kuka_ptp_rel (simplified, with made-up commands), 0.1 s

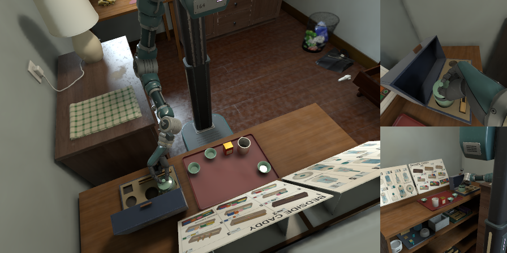R joints -5 22 -6 86 -34 -50 136, 519 -376 99, 72 2 -69, 2 -100 -1, 3, tips 15 35 124, 15 61 125, 7 44 69, -10 41 61, -21 40 55. Torso joints 900. Base. Camera 884 -289 902, -58 10 -81, 33 94 -11

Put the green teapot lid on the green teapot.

PTP_REL {A1 0.02, A2 -0.04, A3 -0.03, A4 0.06, A5 -0.01, A6 -0.08, A7 -0.04}
GRIP(0.0)
